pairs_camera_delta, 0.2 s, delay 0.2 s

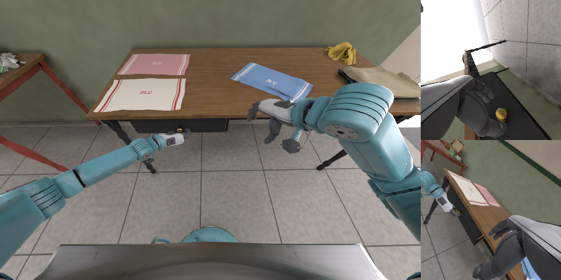R 148 -35 426, -7 45 89, -40 -83 39, 72, tips 15 3 124, 21 91 126, 4 90 125. L -158 -39 712, -1 -46 89, -100 1 0, 56, tips 15 -12 124, 21 -82 125, 4 -82 125. Base. Head 0 55. Camera 1279, 0 -57 -82

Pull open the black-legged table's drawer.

R: position x=+0 y=+0 z=+0 grip=-1 thumb thumb_x=+0 thumb_y=-1 thumb_z=+1 index index_x=+0 index_y=+0 index_z=+0 middle middle_x=+0 middle_y=+0 middle_z=+0 | L: position x=-1 y=-10 z=+20 rotation rx=-0.1 ry=+0.0 rz=+0.0 grip=+1 thumb thumb_x=+0 thumb_y=-1 thumb_z=+0 index index_x=+0 index_y=+0 index_z=+0 middle middle_x=+0 middle_y=+0 middle_z=+0 | base forward=+0 left=+0 turn_left=+0.0
